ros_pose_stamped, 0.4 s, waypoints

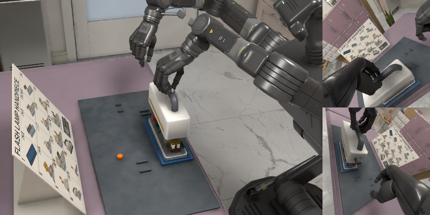R 523 -373 182, 0 0 -100, 77 64 0, 12, tips 15 28 124, 15 67 126, 6 43 74, -10 40 66, -21 39 60. L 522 -145 221, 0 1 -100, -99 15 0, 14, tips 16 -31 124, 23 -61 125, 5 -60 125, -12 -57 121, -28 -56 109. Camera 922 867 950, -28 -75 -60, -94 33 3
right_pose: {position: {x: 0.5228, y: -0.3734, z: 0.1816}, orientation: {x: 0.423, y: 0.906, z: 0.001, w: 0.001}}
right_gripper: {position: 0.0124}
right_thumb: {thumb_x: 0.0146, thumb_y: 0.0277, thumb_z: 0.1244}
right_index: {index_x: 0.0148, index_y: 0.0667, index_z: 0.1258}
right_middle: {middle_x: 0.0064, middle_y: 0.0435, middle_z: 0.0743}
right_ring: {ring_x: -0.0097, ring_y: 0.0405, ring_z: 0.0660}
right_little: {little_x: -0.0212, little_y: 0.0386, little_z: 0.0595}
left_pose: {position: {x: 0.5224, y: -0.1450, z: 0.2210}, orientation: {x: -0.650, y: 0.760, z: 0.003, w: 0.003}}
left_gripper: {position: 0.0142}
left_thumb: {thumb_x: 0.0160, thumb_y: -0.0310, thumb_z: 0.1238}
left_index: {index_x: 0.0234, index_y: -0.0609, index_z: 0.1252}
left_middle: {middle_x: 0.0045, middle_y: -0.0596, middle_z: 0.1255}
left_ring: {ring_x: -0.0118, ring_y: -0.0569, ring_z: 0.1212}
left_little: {little_x: -0.0280, little_y: -0.0560, little_z: 0.1092}

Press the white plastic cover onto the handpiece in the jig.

right_pose: {position: {x: 0.5221, y: -0.3736, z: 0.1813}, orientation: {x: 0.423, y: 0.906, z: 0.001, w: 0.000}}
right_thumb: {thumb_x: 0.0147, thumb_y: 0.0276, thumb_z: 0.1245}
right_index: {index_x: 0.0146, index_y: 0.0663, index_z: 0.1257}
right_middle: {middle_x: 0.0063, middle_y: 0.0436, middle_z: 0.0745}
right_ring: {ring_x: -0.0097, ring_y: 0.0405, ring_z: 0.0662}
right_little: {little_x: -0.0209, little_y: 0.0387, little_z: 0.0595}
left_pose: {position: {x: 0.5234, y: -0.1439, z: 0.2135}, orientation: {x: -0.650, y: 0.760, z: 0.014, w: 0.006}}
left_gripper: {position: 0.0000}
left_thumb: {thumb_x: 0.0169, thumb_y: -0.0651, thumb_z: 0.1078}
left_index: {index_x: 0.0197, index_y: -0.0406, index_z: 0.1162}
left_middle: {middle_x: 0.0047, middle_y: -0.0482, middle_z: 0.1202}
left_ring: {ring_x: -0.0117, ring_y: -0.0527, ring_z: 0.1195}
left_little: {little_x: -0.0279, little_y: -0.0560, little_z: 0.1093}
